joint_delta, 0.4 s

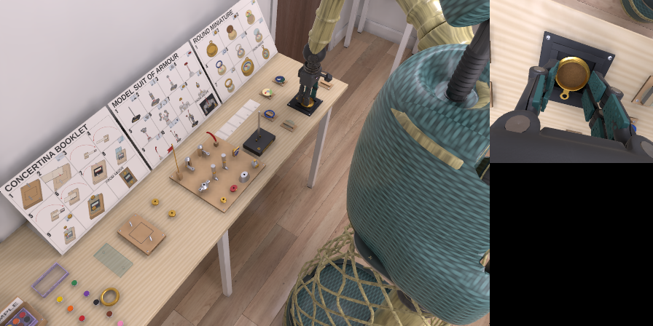R joints 113 21 -2 105 -48 -8 20, 633 -388 45, 1 0 -100, -13 99 0, 47. Torso joints 845. Camera -71 739 1324, 41 -44 -80, -73 -68 0

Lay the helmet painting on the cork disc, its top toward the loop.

R494518576430493400427509
